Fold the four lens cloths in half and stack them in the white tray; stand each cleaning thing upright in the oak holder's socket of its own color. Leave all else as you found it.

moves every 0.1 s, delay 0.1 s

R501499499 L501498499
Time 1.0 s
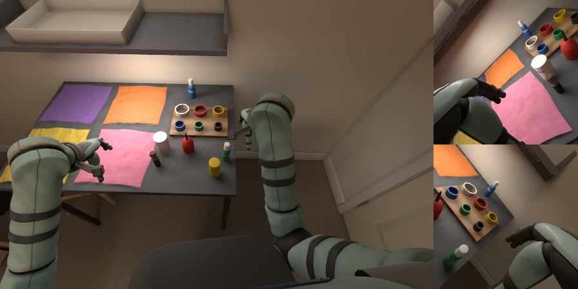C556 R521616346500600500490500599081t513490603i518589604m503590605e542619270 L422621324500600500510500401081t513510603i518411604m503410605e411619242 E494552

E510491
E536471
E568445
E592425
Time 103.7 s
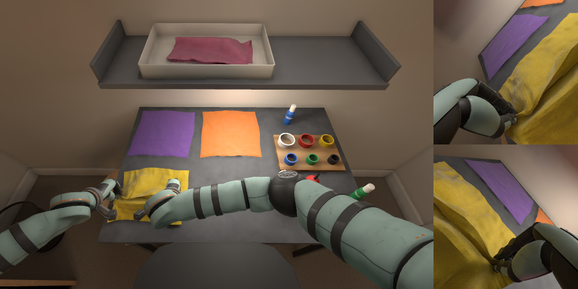C555 R465661316500600500500500600000t513536604i519544606m504546603e538599293 L416660316500600501500501400000t515461602i519455606m504457604e376591235 E500552

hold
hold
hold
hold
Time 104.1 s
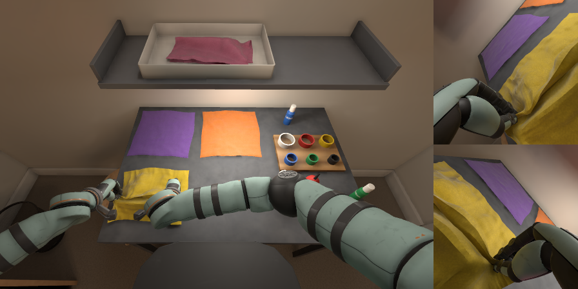C555 R465661316500600500500500600000t513536604i519544606m504546603e538599293 L416660316500600501500501400000t515461602i519455606m504458604e376591236 E500552

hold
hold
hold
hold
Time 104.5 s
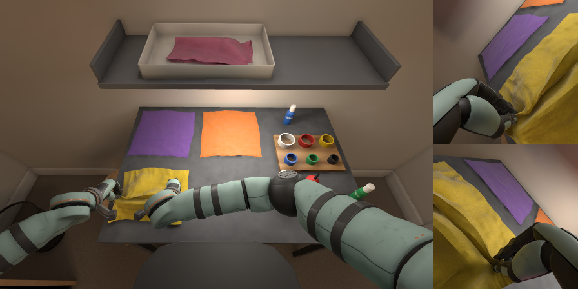C555 R465661316500600500500500600000t513536604i519544606m504546603e538599293 L416660316500600501500501400000t515461602i519455606m504457604e376591235 E500552

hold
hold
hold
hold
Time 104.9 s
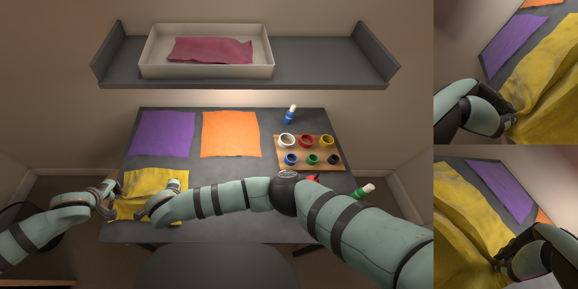C555 R465661316500600500500500600000t513536604i519544606m504546603e538599293 L416660316500600501500501400000t515461602i519455606m504457604e376591235 E500552

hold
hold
R501492500 L500492500
R501483500 L500484501
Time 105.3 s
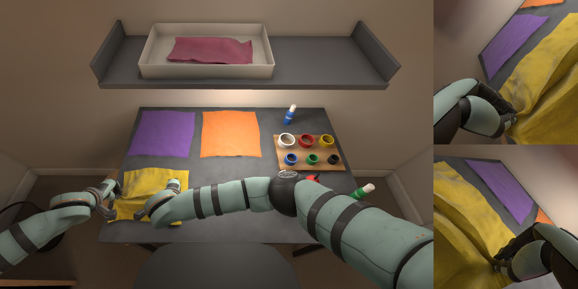C555 R465659316500600500500500600000t513536604i519544606m504546603e538599294 L416658316499600501500501400000t515461602i519455606m504457604e376590236 E500552

R501474501e502491509 L501474502
R502467502e500481517 L502467503499501500500
R502464503500501499500e500478519 L503464504
R502464505e500483514 L503464506
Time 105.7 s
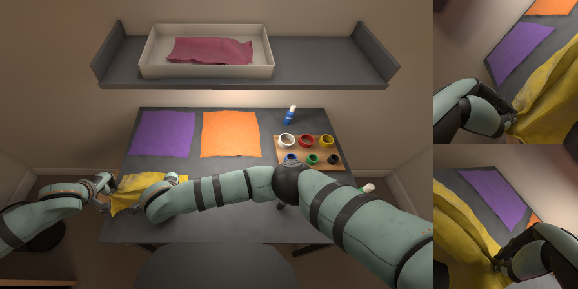C555 R465645318500600500501500600000t513536604i519544606m504546603e539592300 L417645318500600500499500400000t515461602i519455606m504457604e372583238 E500552

R504464506e504488510 L505464507
R507465508e506487510 L507464508
R510467510e508483514 L510466510501500499500
R513468511501500500500e510483514 L513468512
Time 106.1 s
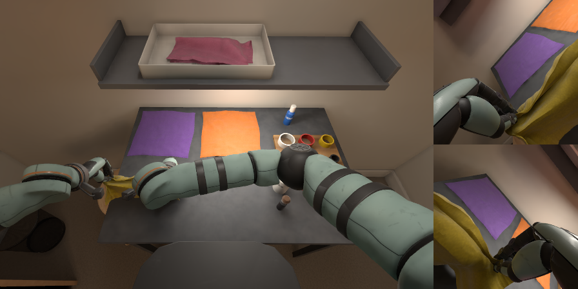C555 R468630322500600500501500600000t513536604i519544606m504546603e542585305 L420630323500600501499501400000t515461602i519455606m504457604e369577244 E500552

R515469512 L515469512501501500500
R516469512501500500500 L516469512
R517470511502500500500 L516469511501500500500
R517470510 L517469510502500500500
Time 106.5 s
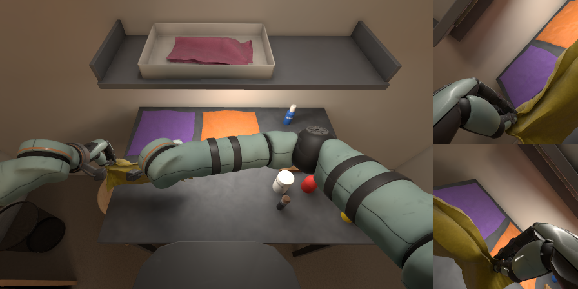C555 R474618327500600502500498600000t513536604i519544606m504546603e549580309 L426618327500600502499502400000t515461602i519455606m504458604e369575254 E500552

R519471509502501499500 L519470509503500500500
R521472509503501499500 L521472508
R523472508503500500500 L522472508503500500500
R524473508503500500500 L523472508504500500500
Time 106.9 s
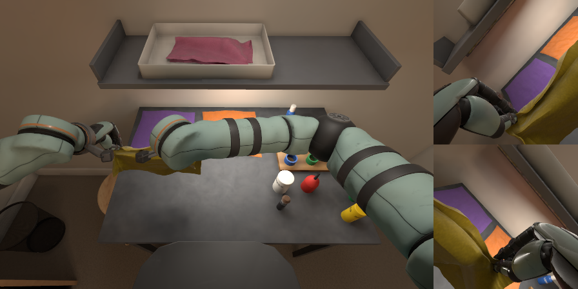C555 R484605331500600506501494600000t513536604i519544606m504546603e557574313 L436605332500600506499506400000t516461602i519455606m504458604e372574265 E500552

R524473507503500500500 L524473507503500500500
R523472507503500499500 L524473507503500500500
R523473507504500499500 L523472507504500500500
R522472507504500500500 L522472507504500500500
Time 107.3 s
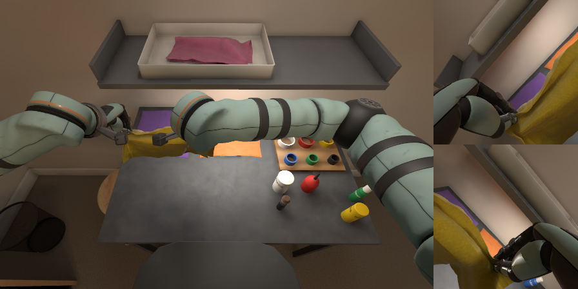C555 R494593335500599512501488599000t513536604i519544606m504546603e566567315 L446593336500599512499512401000t516461602i519455606m504458604e378573279 E500552

R521471507504500500500 L521471507504500500500
R520471507504500500500 L520470507504500500500
R519470507504500500500 L519470506504500500500
R518469506504500499500 L518469506504500500500
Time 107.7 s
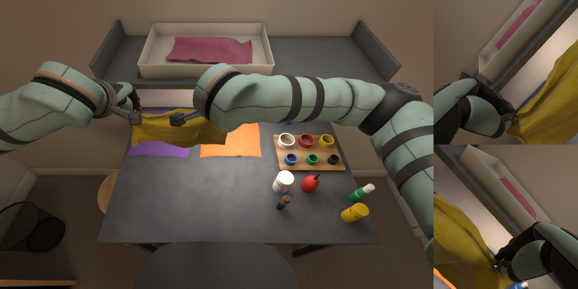C555 R501582339500599517501483599000t513536604i519544606m504546603e574558315 L453582339500599517499517401000t516461602i519455606m504458604e384567291 E500552

R517468505504500499500e513483499 L517468506504500500500
R516468505504501500500e513486499 L516468506505500500500
R516468506504501500500 L516468506505500500500
R515468506505500500500 L515468506504500499500
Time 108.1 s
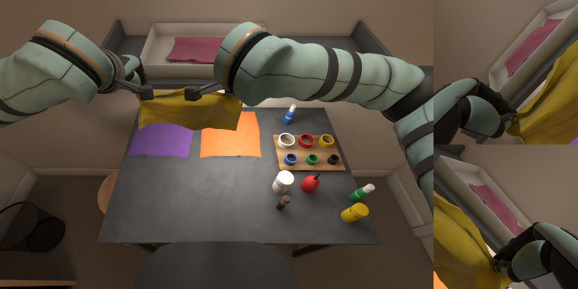C555 R509566342500597524501476597000t513536604i519544606m504546603e580550315 L461566343500597524499524403000t516461602i519455606m504458604e391557300 E500552

R514467507505500500500 L513467507504501500500
R513467508504500500500e507489497 L512467508504501500500e513484512
R510467510504500500500e504493498 L510467510504500500500e515487512
R508468513504500500500e502492499 L508468512504500500500
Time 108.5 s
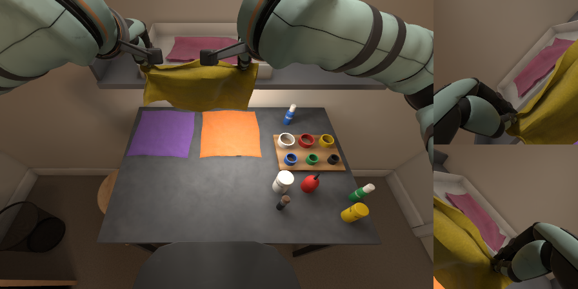C555 R514552347500595530501470595000t513536604i519544606m504546603e583544314 L466552348500596529499529404000t515461602i519454606m504458604e397548306 E500552

R507470516503500500500e500494500 L507470515504500500500
R506471518503500500500e495500502 L506471518503500500500
R505475517 L505475518503500500500
R504480515502500500500 L503479515
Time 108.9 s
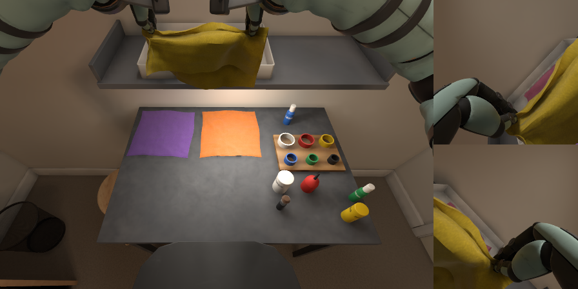C555 R516542354500595532501468595000t513536604i519544606m504546603e582542314 L468542355500595533499533405000t516461602i519454606m504458604e403543309 E500552

R502484510 L501485510
R501489506 L501490506
L500494502
R500497499501500499500
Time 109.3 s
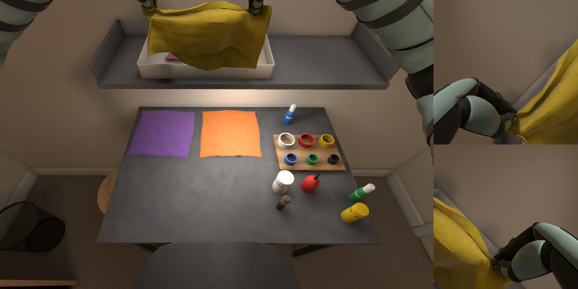C555 R517537358500594533501467594000t513536604i519544606m504546603e581541314 L469537359500594533499533406000t516461602i519454606m504458604e405542311 E500552

L500498499501500500500
hold
hold
hold
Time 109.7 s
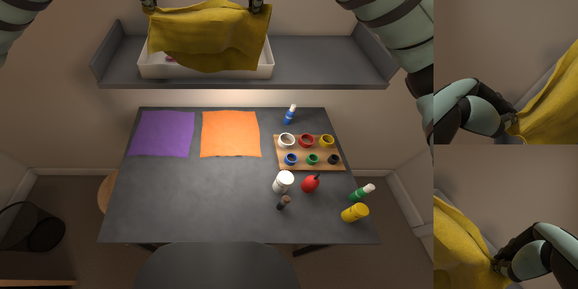C555 R517537358501594534500466594000t513536604i519544606m504546603e581541314 L469537359500594534499534406000t516461602i519454606m504458604e405542311 E500552

hold
L500499498
R500499498 L500499497
hold
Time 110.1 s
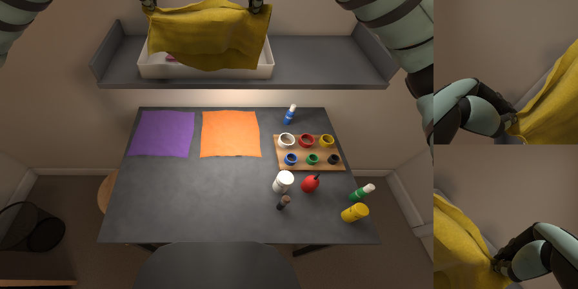C555 R517537358501594534500466594000t513536604i519544606m504546603e581541314 L469537359500594534499534406000t516461602i519454606m504458604e405542311 E500552

hold
hold
hold
hold
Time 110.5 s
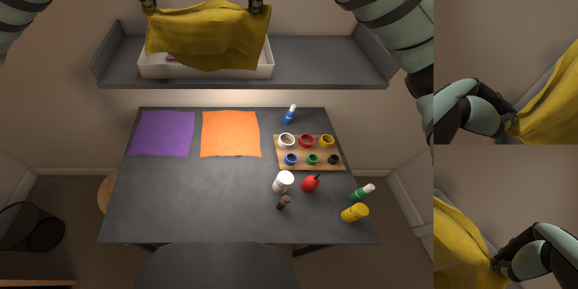C555 R517537358501594534500466594000t513536604i519544606m504546603e581541314 L469537358500594534499534406000t516461602i519454606m504458604e405542310 E500552

hold
hold
hold
hold
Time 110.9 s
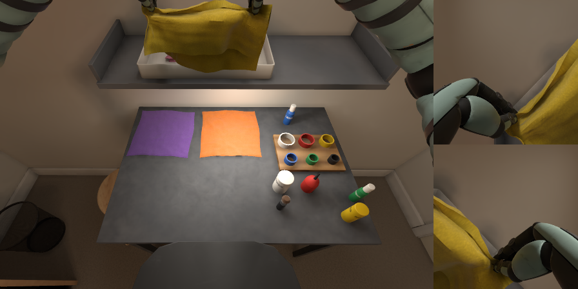C555 R517537358501594534500466594000t513536604i519544606m504546603e581541314 L469537358500594534499534406000t515461602i519454606m504458604e405542310 E500552

hold
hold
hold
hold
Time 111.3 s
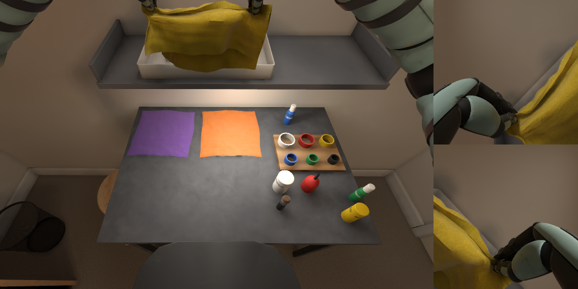C555 R517537358501594534500466594000t513536604i519544606m504546603e581541314 L469537358500594534499534406000t516461602i519454606m504458604e405542310 E500552

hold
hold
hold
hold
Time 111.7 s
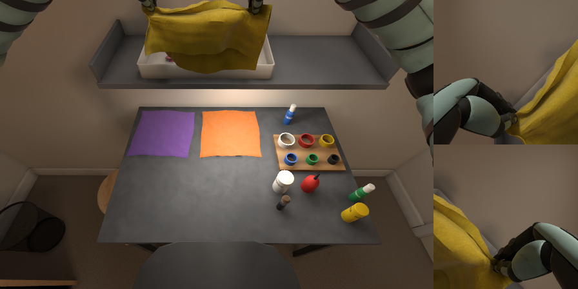C555 R517537358501594534500466594000t513536604i519544606m504546603e581541314 L469537358500594534499534406000t516461602i519454606m504458604e405542310 E500552

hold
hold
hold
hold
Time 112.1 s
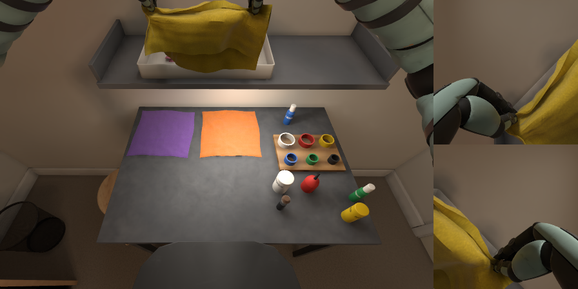C555 R517537358501594534500466594000t513536604i519544606m504546603e581541314 L469537358500594534499534406000t516461602i519454606m504458604e405542310 E500552

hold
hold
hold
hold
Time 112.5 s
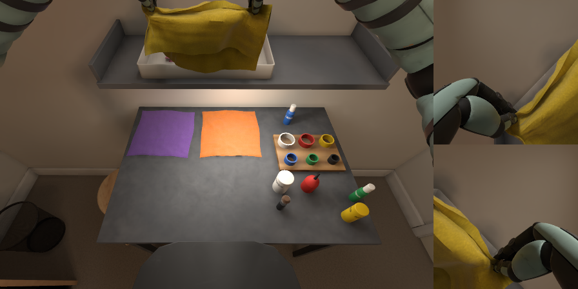C555 R517537358501594534500466594000t513536604i519544606m504546603e581541314 L469537358500594534499534406000t516461602i519454606m504458604e405542311 E500552

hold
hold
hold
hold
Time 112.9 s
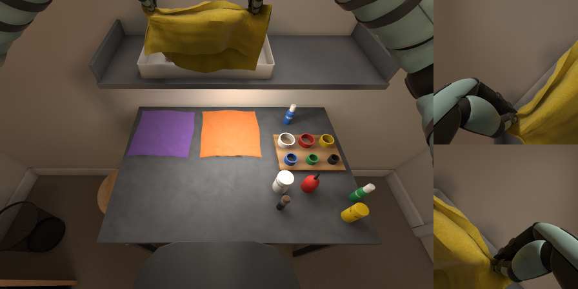C555 R517537358501594534500466594000t513536604i519544606m504546603e581541314 L469537358500594534499534406000t516461602i519454606m504458604e405542310 E500552

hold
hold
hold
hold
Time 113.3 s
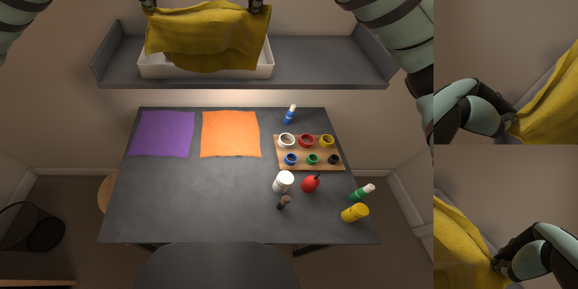C555 R517537358501594534500466594000t513536604i519544606m504546603e581541314 L469537358500594534499534406000t516461602i519454606m504459604e405542310 E500552

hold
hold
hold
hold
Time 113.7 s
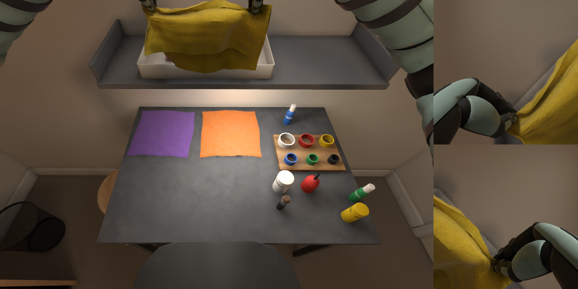C555 R517537358501594534500466594000t513536604i519544606m504546603e581541314 L469537358500594534499534406000t516461602i518454606m504459603e405542311 E500552

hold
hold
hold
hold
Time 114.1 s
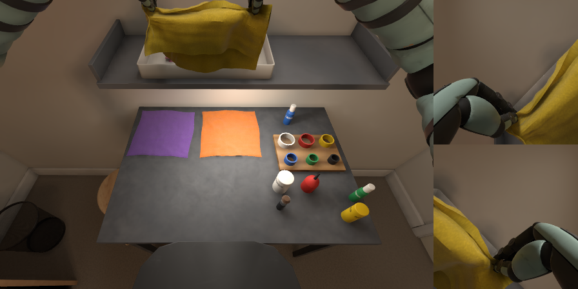C555 R517537358501594534500466594000t513536604i519544606m504546603e581541314 L469537358500594534499534406000t517461602i518454606m504459603e405542310 E500552

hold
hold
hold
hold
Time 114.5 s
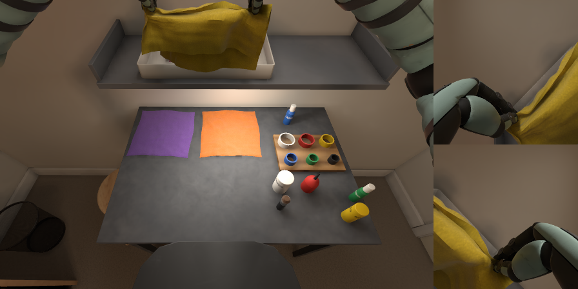C555 R517537358501594534500466594000t513536604i519544606m504546603e581541314 L469537358500594534499534406000t517461602i518454606m504460603e405542310 E500552

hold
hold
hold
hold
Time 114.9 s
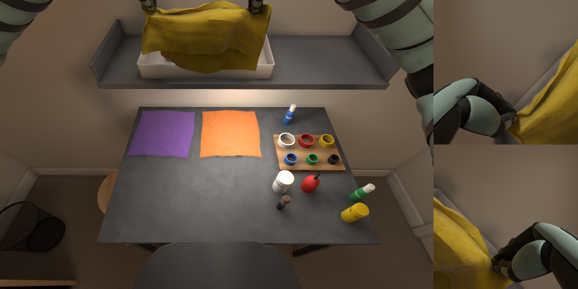C555 R517537358501594534500466594000t513536604i519544606m504546603e581541314 L469537358500594534499534406000t517461602i518454606m504460603e405542310 E500552

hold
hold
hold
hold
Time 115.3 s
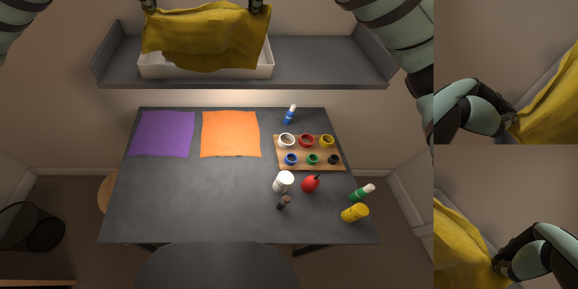C555 R517537358501594534500466594000t513536604i519544606m504546603e581541314 L469537358500594534499534406000t517461602i518454606m504460603e405542310 E500552

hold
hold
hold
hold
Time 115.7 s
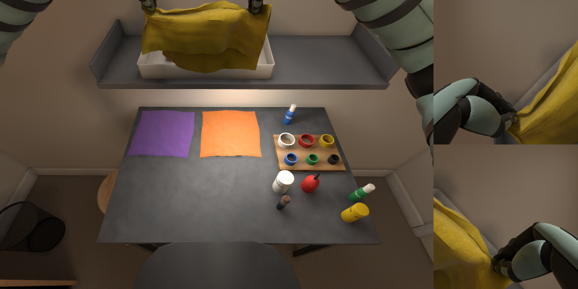C555 R517537358501594534500466594000t513536604i519544606m504546603e581541314 L469537358500594534499534406000t517461602i518454606m504460603e405542310 E500552

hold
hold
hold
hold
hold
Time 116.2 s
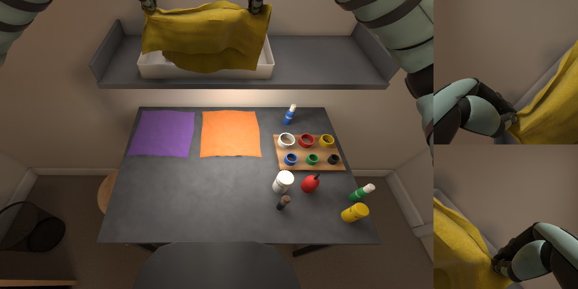C555 R517537358501594534500466594000t513536604i519544606m504546603e581541314 L469537358500594534499534406000t517461602i518454606m504460603e405542310 E500552

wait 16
R501498502 L500498502
R501498506 L500498507
R501499511501500501500 L500499512
R501498515 L500499515
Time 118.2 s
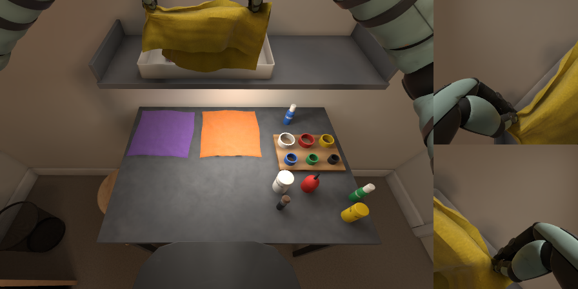C555 R517537361501594534501466594000t513536604i519544606m504546603e580542315 L469537362500594534499534406000t517461602i518454606m504460603e407543311 E500552

R501498516 L500498517
R501498516500501500500 L500498517501500499500
R501498516 L500499516
R500498516 L500499516
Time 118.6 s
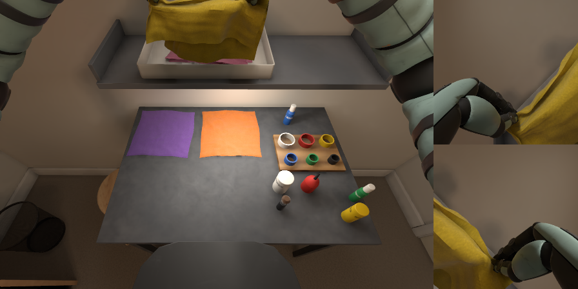C555 R517537370501594534501466594000t513536604i519544606m504546603e577544315 L469537371501594534499534406000t517461602i518454606m504460603e410545313 E500552

R500499516501500501500 L500498516
R501500516 L500499516
R501504514 L500503515
R501509512 L501508512
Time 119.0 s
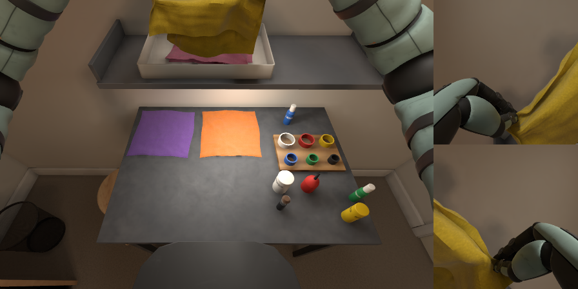C555 R517539377500594534502466594000t513536604i519544606m504546603e575545316 L469539378501594534499534406000t517461602i518454606m504460603e413546314 E500552

R501512509 L500513509
R500514507 L500514507
R500514507 L500514507
R501514508 L500514507
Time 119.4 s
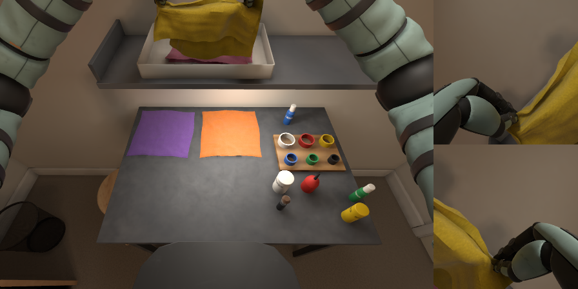C555 R517545382500594534502466594000t513536604i519544606m504546603e575549316 L469545382501594534499534406000t517461602i518454606m504460603e413550314 E500552

R501514508 L500514508
R501513509499500500500 L500513509499500500500
R501512511 L500512511
R500511512499500500500 L500511512499500500500
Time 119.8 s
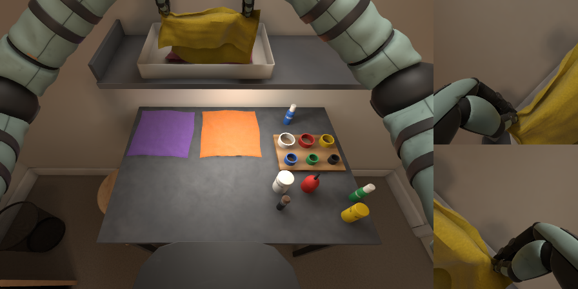C555 R517552387500594533502467594000t513536604i519544606m504546603e574552316 L469552388501594533499533406000t517461602i518454606m504460603e414554314 E500552

R500508513 L500508513
R501505514 L500505514
R501502513500500500500 L500503513500500500500
R501500511 L500501511
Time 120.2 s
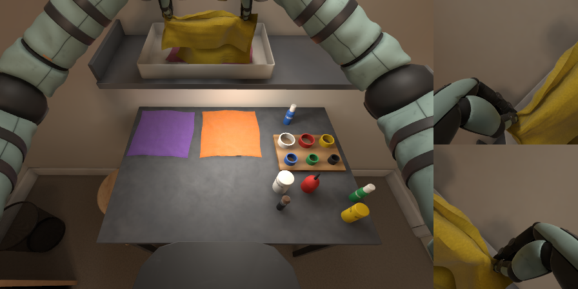C555 R517555393500595532502468595000t513536604i519544606m504546603e572552316 L469555393501595532499532405000t517461602i518454606m504460603e417554315 E500552

R501499508500500500500 L500499508500500500500
R501499505 L500498505
hold
R500498499
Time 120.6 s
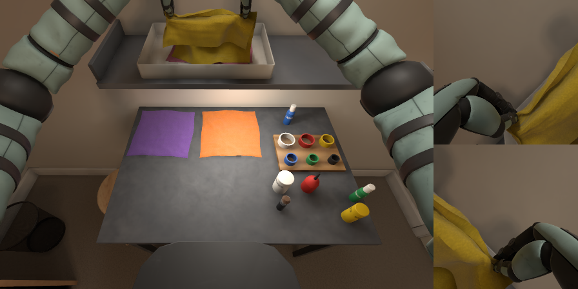C555 R517555396500595532502468595000t513536604i519544606m504546603e570552316 L469555396501595532499532405000t517461602i518454606m504460603e419553315 E500552

hold
hold
hold
hold
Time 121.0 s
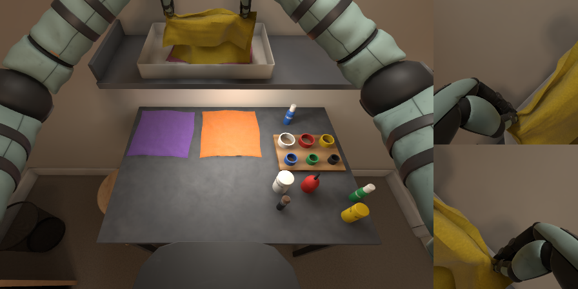C555 R517555396500595532502468595000t513536604i519544606m504546603e570552316 L469555396501595532499532405000t517461602i518454606m504460603e419553315 E500552

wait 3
R501501498 L500501499
R500503498 L500504499
R500507499 L500507498499501501500
R500510499499500500500 L500509498
R501510499 L500510499
